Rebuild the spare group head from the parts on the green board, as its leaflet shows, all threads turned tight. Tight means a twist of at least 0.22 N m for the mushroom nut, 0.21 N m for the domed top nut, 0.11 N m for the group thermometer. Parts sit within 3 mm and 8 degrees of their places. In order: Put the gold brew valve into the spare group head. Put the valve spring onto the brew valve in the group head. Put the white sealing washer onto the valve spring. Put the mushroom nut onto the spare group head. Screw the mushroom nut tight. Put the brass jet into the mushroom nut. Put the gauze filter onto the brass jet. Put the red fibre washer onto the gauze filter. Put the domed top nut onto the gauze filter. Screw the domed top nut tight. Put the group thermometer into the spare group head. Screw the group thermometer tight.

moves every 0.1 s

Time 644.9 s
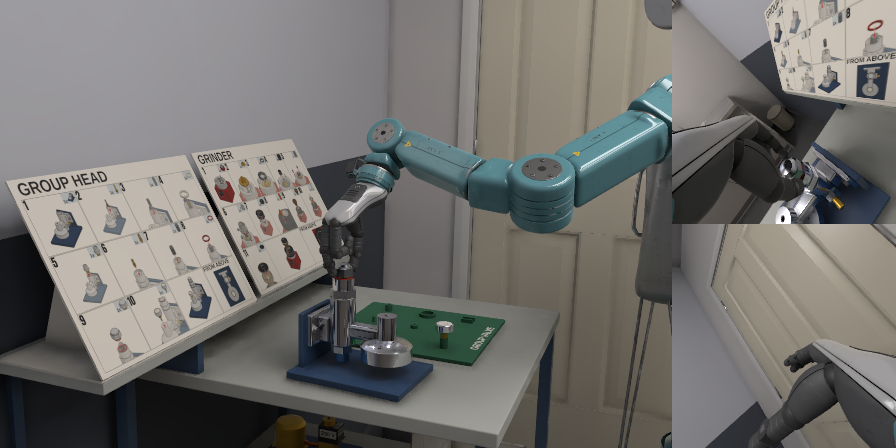C511 R700535738406501534531468589096t515488623i521606624m504606625e771564640 L505580554500600500562500578020t515477625i515428625m506457574e577545527

L501501500500490499500t500495500i500504500
L500500500500497500500t500495500i500504500
L500501500500505500500t500498500i500504500
L500501500500512500500t500500499i500504500
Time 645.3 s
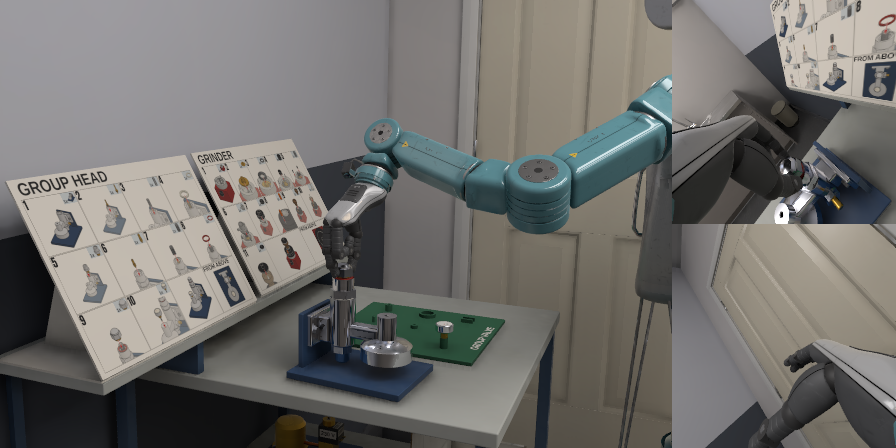C511 R700535738406501534531468589096t515488623i521606624m504606625e771564640 L505580554500600500562500579015t515474625i515432625m506457574e577545529

L500501499500524500500t500496499i500502500
L500500499500536500500t500492498i501505499m500500498
L500500499500544500500t500487497i501509497m500500497e518469458
L500500499500547500500m500500497
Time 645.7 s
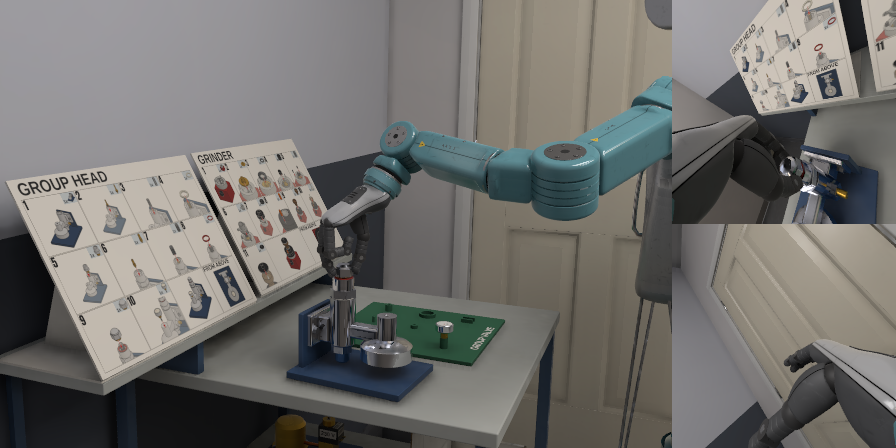C511 R700535738406501534531468589096t515488623i521606624m504606625e771564640 L505580554500600500593500536014t516474624i515433625m506457572e582538515

L500500499500546500500m500500497e514444467
L500500501500544500500m500500497e506428481
L500499502501541499500m500500497
L500499500501537499500t500490498i502510498m500500497
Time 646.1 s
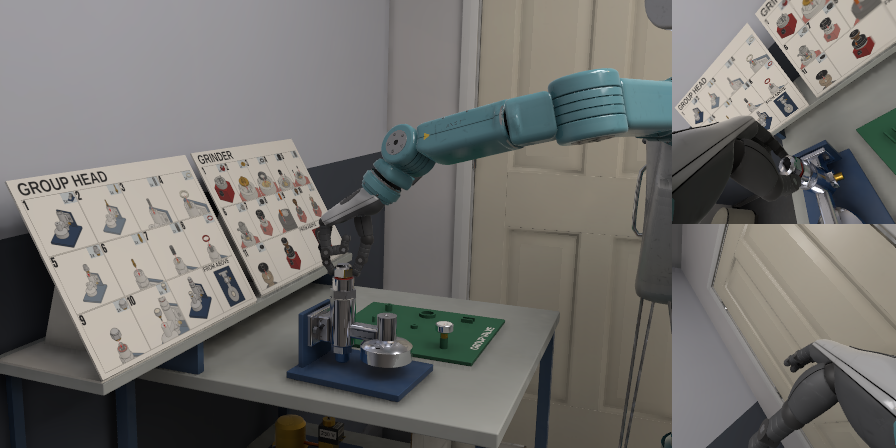C511 R700535737406501534531467589096t515488623i521606624m504606625e771564640 L506580554501600499597499475013t515472624i515432625m506457568e585513507

L499499500501534500500
L499499500501534501500t501491498m500500497
L499499500501535501500
L499498500500536500500
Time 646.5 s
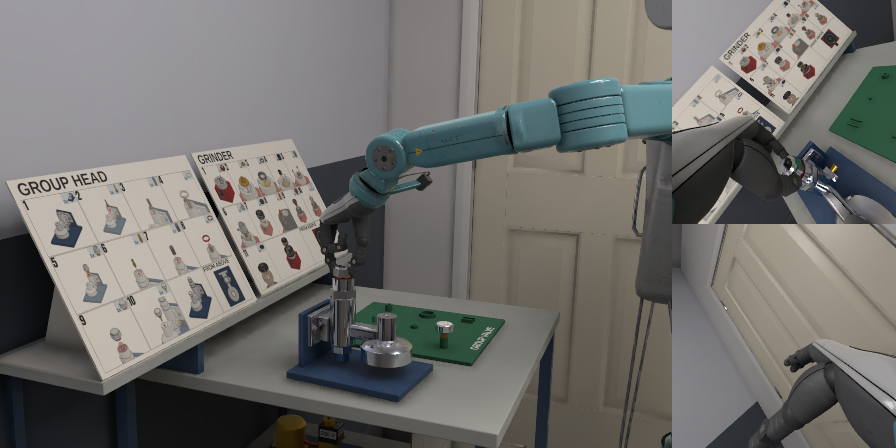C511 R700535737406501534531468589096t515488623i521606624m504606625e771564640 L505580554500600500574500432013t516472624i516433625m507457565e586516507

L500499500500537500500i501509498m500499498
L500499500500537500500t500491498i501508498
L501499502500528500500t500496499i500503499m500500499
L501499502499514500500t500501500i500500499m500501501
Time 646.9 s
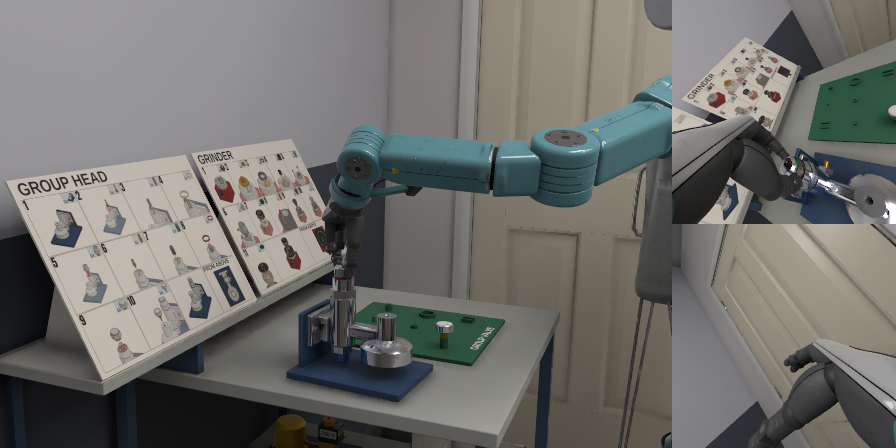C511 R700535737406502534531467589096t515488623i521606624m504606625e771564640 L505580554500600501538501407015t516474624i516433625m507456563e581533515

Lt500501500i500498500
Lt500501500
Lt500501500i500497501
L500501500500500500500t500504500i500495501m500500501
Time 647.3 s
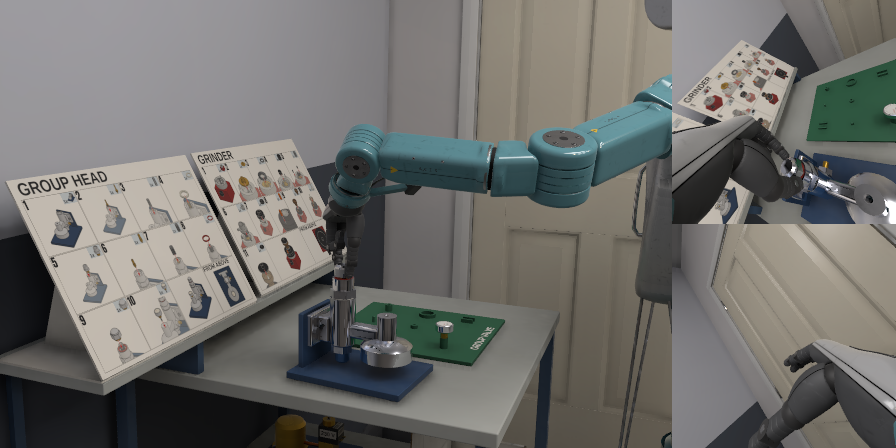C511 R700535737406501534531468589096t515488623i521606624m504606625e771564640 L505580554500600500536500407018t516476625i516430625m507457565e580534516

Lt500509499i500494500m500500505
Lt500507500m500500506
L500500499500497500500m500500506
L500500499500491500500m500500505
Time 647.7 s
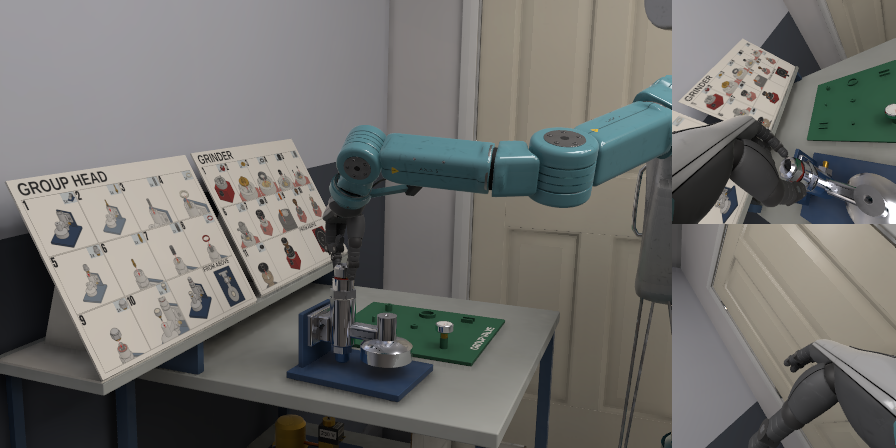C511 R700535738406501534531468589096t515488623i521606624m504606625e771564640 L505580554500600500539500408027t516483624i516425625m507457571e580534516

L500500499500479500500
L500500499500467500500
L500499500500462500500i500499500
L500499502500465500500m500499501e502440494
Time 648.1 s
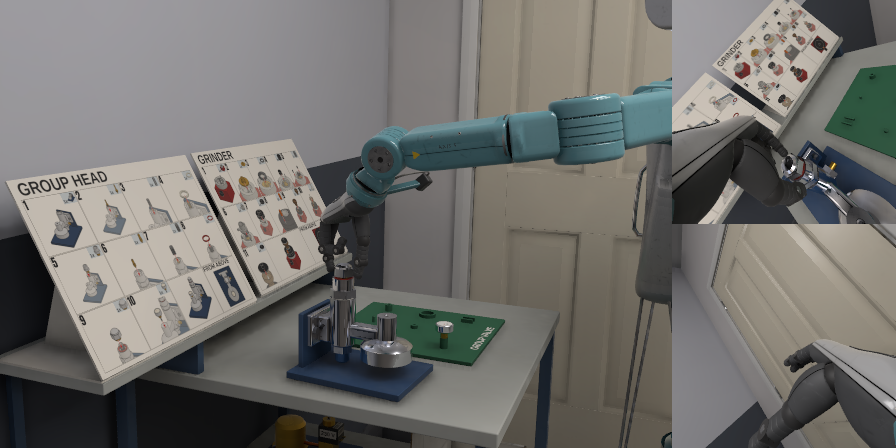C511 R700535737406501534531467589096t515488623i521606624m504606625e771564640 L505579553500600499576499435028t516483625i516424625m507457573e586520507

L500501502501467500500
L500501501501468500500e497466507
L500500501501468500500
L500500501501467500500
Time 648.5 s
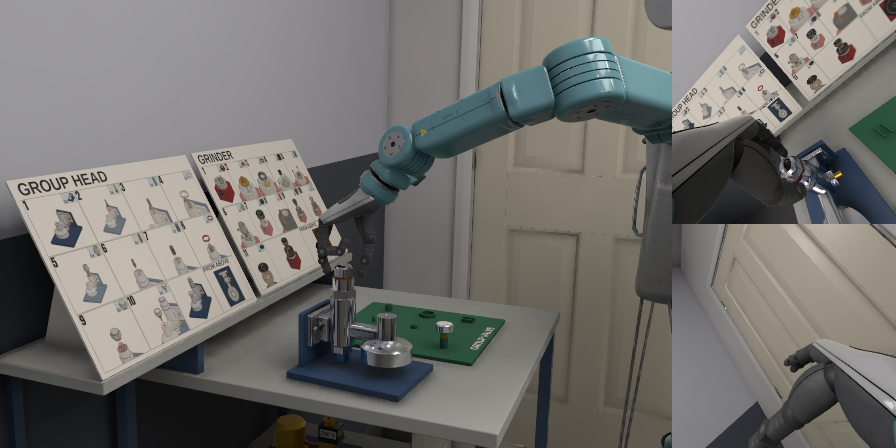C511 R700535737406501534531468589096t515488623i521606624m504606625e771564640 L506580554501600499597499476029t516483625i516424625m507456574e584504509

L499500500501462500500
L499499499500457501500
L499499499500454501500
L499499500500453501500t500498500i500501500
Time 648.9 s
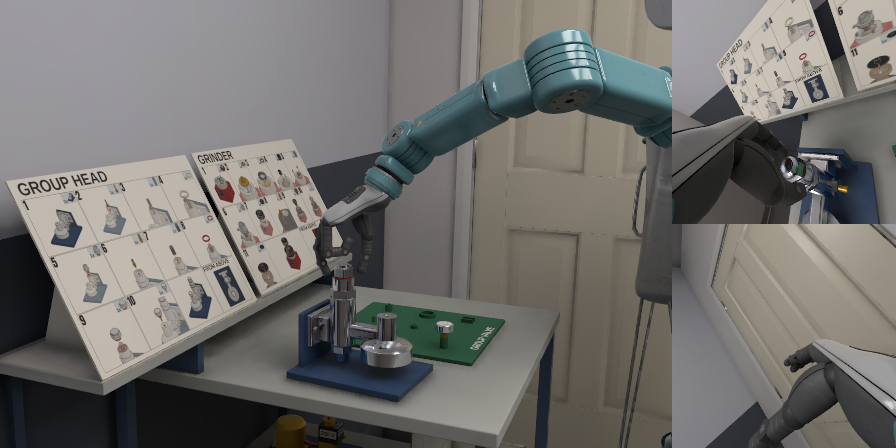C511 R700535737406501534531468589096t515488623i521606624m504606625e771564640 L505580554500600500593500537028t516483625i516424625m507456574e579501516

L500500501500455500500t500494500i500504500
L500501501500458500500
L500501500500468500500t499495500i499504500
L500500500500480500500t499496500i499504500
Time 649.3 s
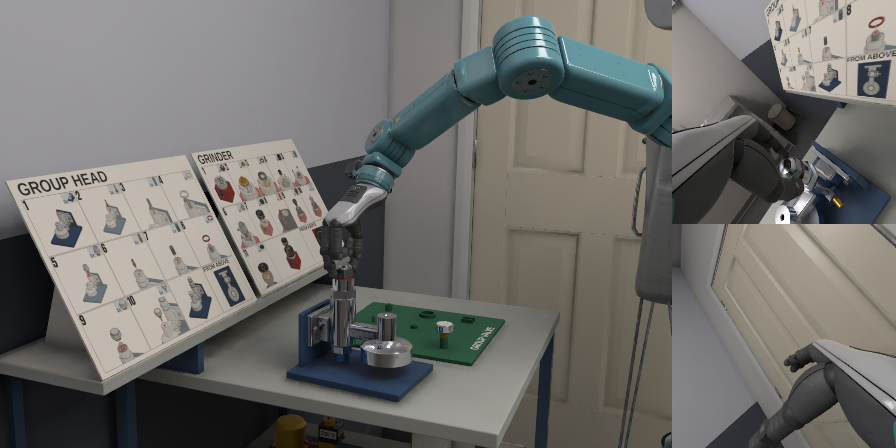C511 R700535738406501534531468589096t515488623i521606624m504606625e771564640 L505580554500600500561500579021t515477625i515428625m507456574e571496533

L500499500500491500500t500496500i500504500
L500499500500498500500t500495500i500504500
L500500499500506500500t500495500i500504500
L500501499500513500500t500495500i500504500
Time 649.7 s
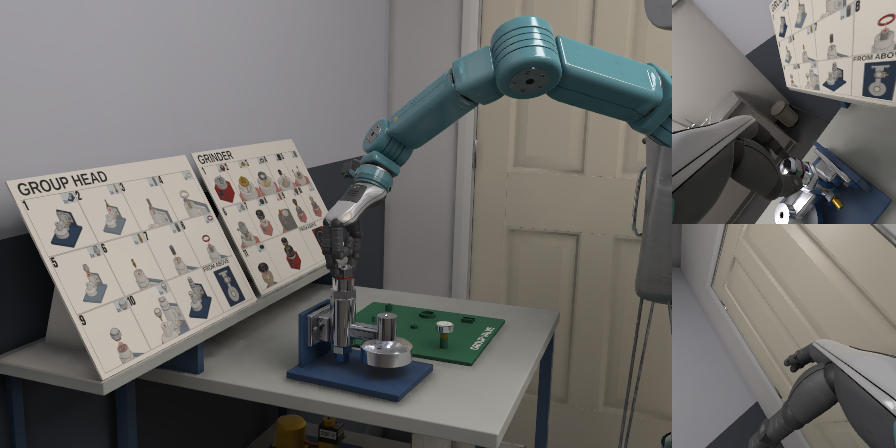C511 R700535738406501534531468589096t515488623i521606624m504606625e771564640 L505580554500600500562500578015t515474625i515432625m507456574e571496534

L500501499500525500500t500498499i500501500
L500500499500538500500t500493498i501505499m500500498
L500500499500545500500t500489497i502509498m500500497e522513457
L500500499500547500500t499488497m500500497
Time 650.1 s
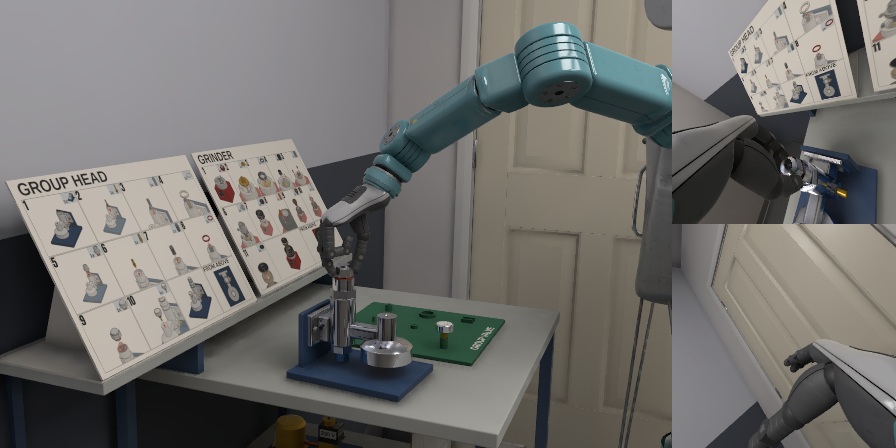C511 R700535737406501534531468589096t515488623i521606624m504606625e771564640 L505580554500600500594500535014t516473625i516433625m507456572e577499520

L500500499500547500500m500500497
L500501500500546500500m500500497e519522473
L500501501501542500500m500500497e510501489
L500500500501536500500t500490498i501509498m500500497
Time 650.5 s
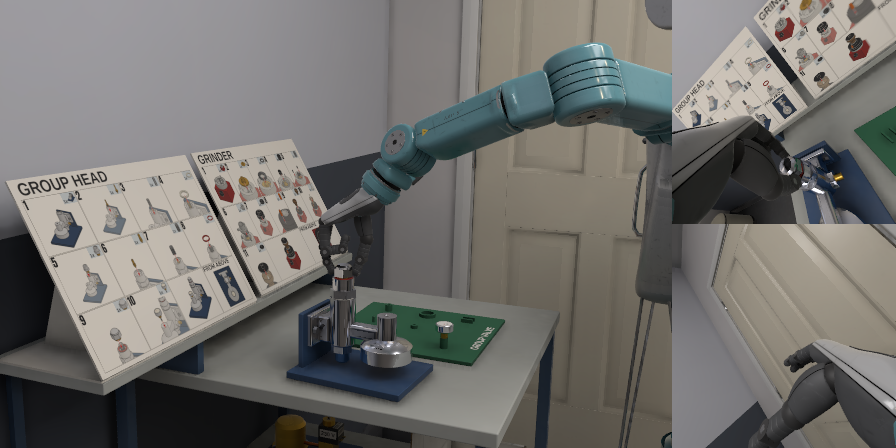C511 R700535737406501534531467589096t515488623i521606624m504606625e771564640 L506580554501600500596500473013t515472624i516432625m507456569e584506509

L499500499500532500500
L499500499499532500500m500500497
L499500500500534501500
L499500500500535501500t500490497m500500497
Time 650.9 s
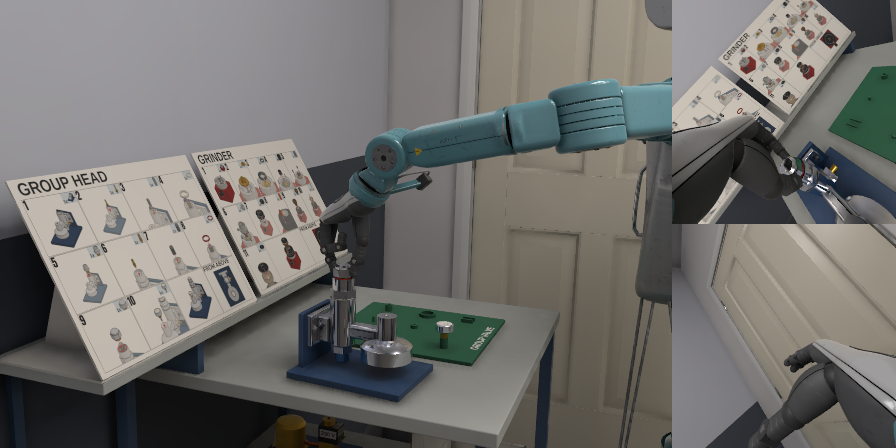C511 R700535737406501534531468589096t515488623i521606624m504606625e771564640 L505580554500600500573500432014t516473625i516433625m507456565e585516507

L500500499500537500500
L500500500499537500500t499491498i500507498
L500500501499527500500t499497499i500503499
L500500501500514500500t500501500i501500500m500500501
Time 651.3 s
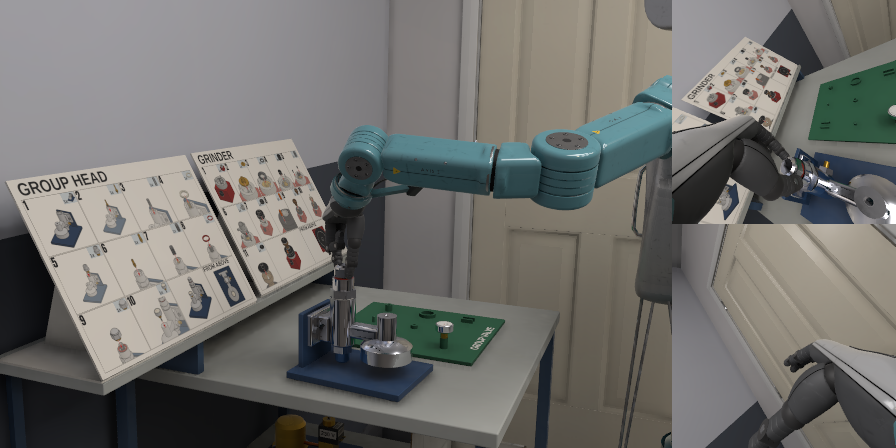C511 R700535737406501534531468589096t515488623i521606624m504606625e771564640 L505580554500600501538501407015t516474625i515433625m507456564e581534515

Lt500501500i501498500
Lt500501500i500498500
Lt500501500i500497500
Lt500504500i500495500m500500501
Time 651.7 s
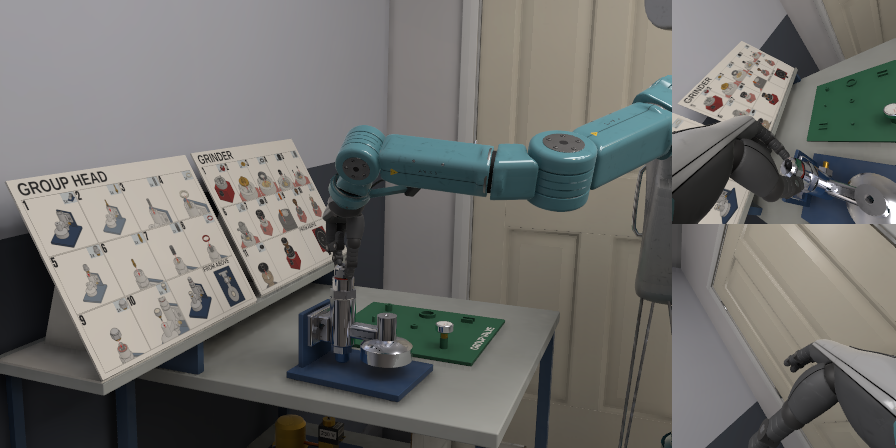C511 R700535737406501534531468589096t515488623i521606624m504606625e771564640 L505580554500600501536501407018t516476625i516430625m507456565e580535516

Lt499509499i499493500m500501505
L500500499499496500500t499507500i499495500m500500506
L500500499499491500500t499504500m500500506
L501500498500480500500m500500505
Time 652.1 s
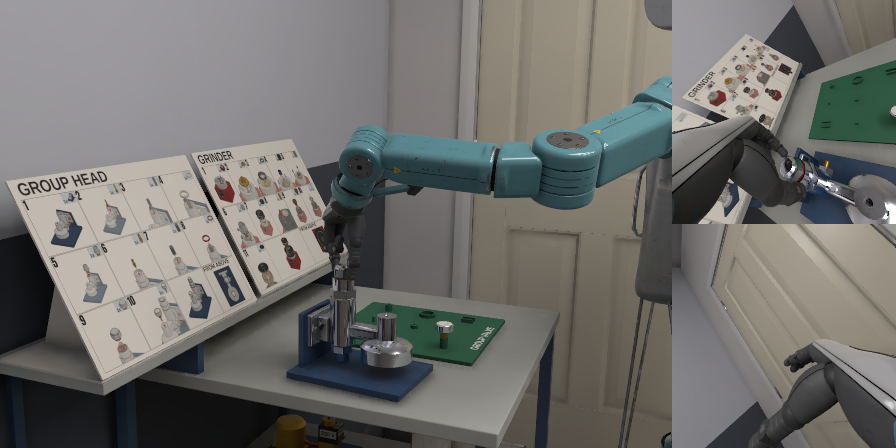C511 R700535738406501534531468589096t515488623i521606624m504606625e771564640 L505580554500600500545500411028t515483625i515424625m507456571e581534515

L500499499500468500500e516464473
L500499500500463500500
L500500502501465500500e503439493
L500501502501467500500e499452502
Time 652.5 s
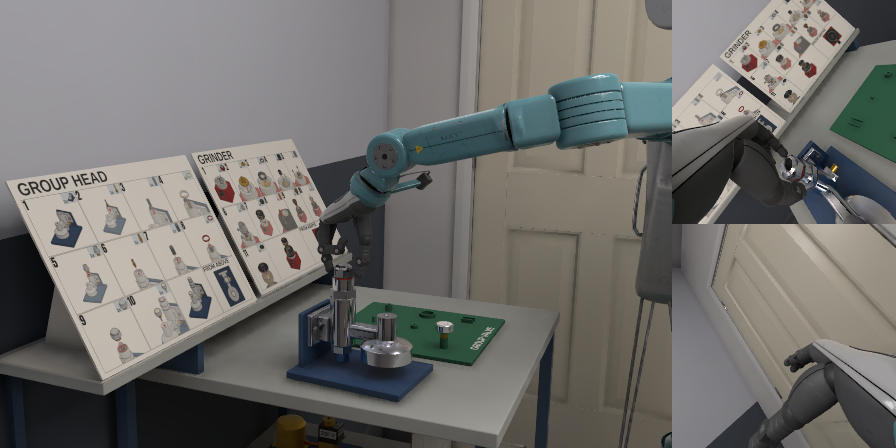C511 R700535737406501534531468589096t515488623i521606624m504606625e771564640 L505580554500600499583499443028t515483625i515424625m507457574e585514507

L501501501501468500500e499474503
L501501501501468500500e500498500
L500499501501466500500e501523496
L498499499500462500500
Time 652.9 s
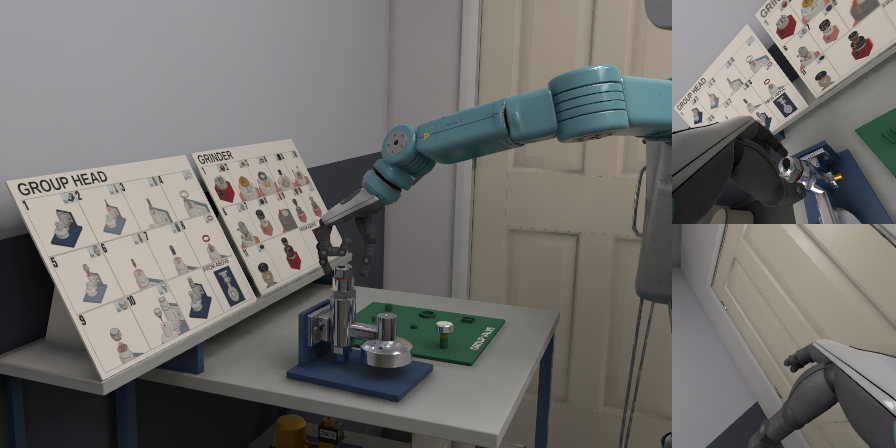C511 R700535737406501534531468589096t515488623i521606624m504606625e771564640 L506580554501600500599499488028t515483625i515424625m507457574e585512507

L498500498500458501500
L499500498500455501500
L500499500500454500500t500498500i500501500
L500500502500455500500t500494500i500505500
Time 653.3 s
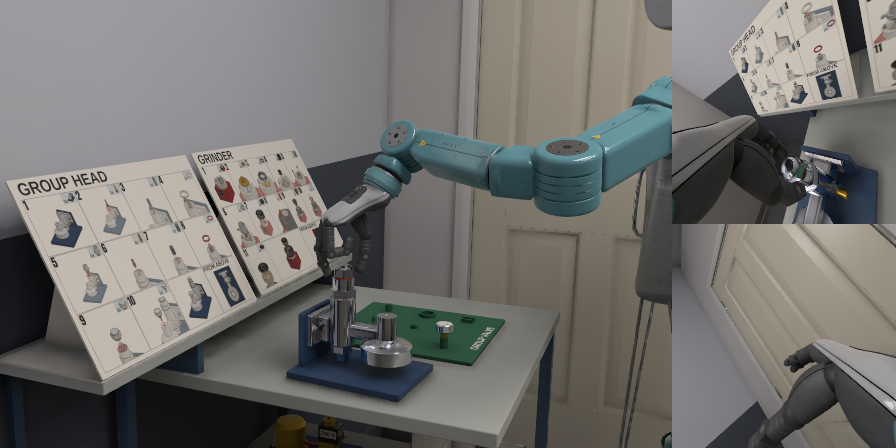C511 R700535737406501534531468589096t515488623i521606624m504606625e771564640 L505580554500600501587500550027t515482625i515425625m507457574e582537514

L500501502499457500500
L501501501499467499500t500495500i500504500
L501501500499479499500t500495500i500504500
L501501500499490499500t500495500i500504500
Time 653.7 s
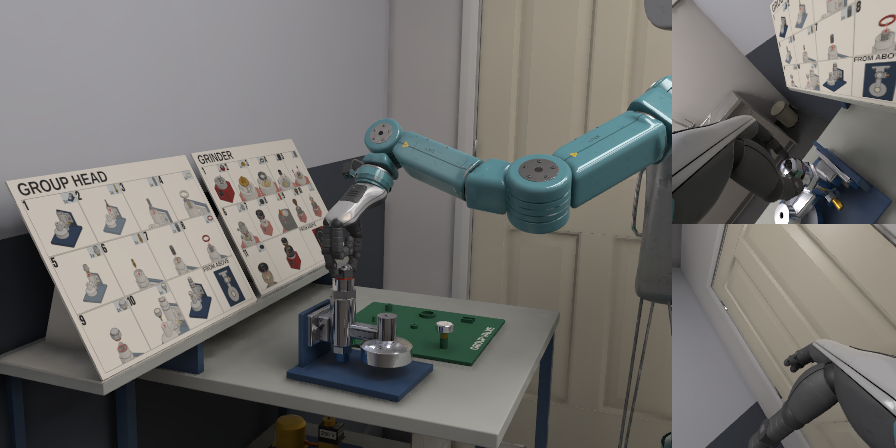C511 R700535738406501534531468589096t515488623i521606624m504606625e771564640 L505580554500600500559500581018t515476625i515430625m507457574e577545528

Lt500495500i500504500
L500501500500505500500t500495500i500504500
L500500500500512500500t500498499i500502499
L500500499500524500500t500494498i501506498m500500499
